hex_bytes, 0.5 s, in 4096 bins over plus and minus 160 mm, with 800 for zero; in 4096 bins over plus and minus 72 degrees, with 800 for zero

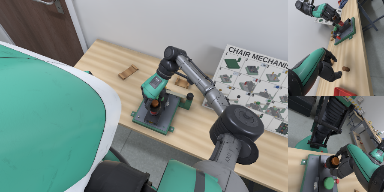R 35 712 420, 0 100 0, -76 0 -65, 28, tips 15 17 124, 16 76 125, 6 44 71, -10 40 63, -21 39 57. L -236 753 517, 14 94 31, -98 18 -8, 23, tips 15 -20 124, 15 -73 125, 6 -43 74, -10 -40 66, -22 -39 60. Base. Camera 1664, -1 84 54, 100 1 0

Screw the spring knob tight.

7FC7DF7FE8037F5E3CDDA8008008008008008008008027C08018007C47FA8007E1800800800800800800C28800800800800800800800800800800800800800800800800800800
